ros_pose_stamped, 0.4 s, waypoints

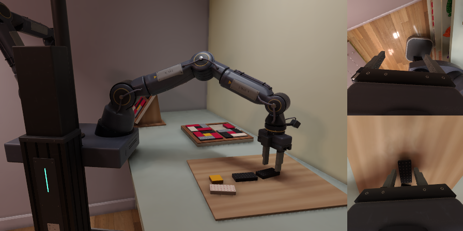R -66 -774 47, 0 0 -100, -85 -52 0, 48. L 340 286 314, 0 0 -100, 0 -100 0, 110. Base. Camera -914 -536 436, 96 13 -25, 13 -99 -1
right_pose: {position: {x: -0.0658, y: -0.7737, z: 0.0470}, orientation: {x: -0.872, y: 0.490, z: -0.002, w: 0.000}}
right_gripper: {position: 0.0483}
left_pose: {position: {x: 0.3401, y: 0.2856, z: 0.3140}, orientation: {x: -1.000, y: 0.000, z: 0.001, w: 0.000}}
left_gripper: {position: 0.1100}
base: {forward: 0.0000, left: 0.0000, turn_left: 0.000}

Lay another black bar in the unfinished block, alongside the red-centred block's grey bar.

right_pose: {position: {x: -0.0655, y: -0.7731, z: 0.0309}, orientation: {x: -0.872, y: 0.489, z: -0.002, w: 0.000}}
left_pose: {position: {x: 0.3401, y: 0.2855, z: 0.3141}, orientation: {x: -1.000, y: 0.000, z: 0.000, w: 0.000}}
